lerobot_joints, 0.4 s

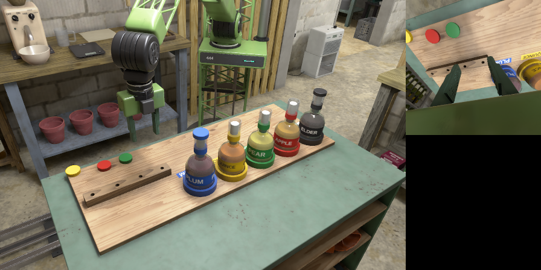R joints 8 53 66 0 61 -50, 1054 -134 134, 0 0 -100, -67 75 0, 57. Torso joints 649. Base. Camera 1735 123 638, -81 -11 -58, -15 99 2
{"j1.pos": 7.7, "j2.pos": 52.9, "j3.pos": 66.2, "j4.pos": 0.2, "j5.pos": 60.8, "j6.pos": -49.6, "grip.pos": 55, "t1.pos": 648.8, "forward.pos": 0.0, "left.pos": 0.0, "turn_left.pos": 0.0}

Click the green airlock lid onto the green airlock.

{"j1.pos": 11.9, "j2.pos": 54.6, "j3.pos": 69.7, "j4.pos": 0.1, "j5.pos": 55.7, "j6.pos": -53.7, "grip.pos": 55, "t1.pos": 648.8, "forward.pos": 0.1, "left.pos": -0.1, "turn_left.pos": 0.0}
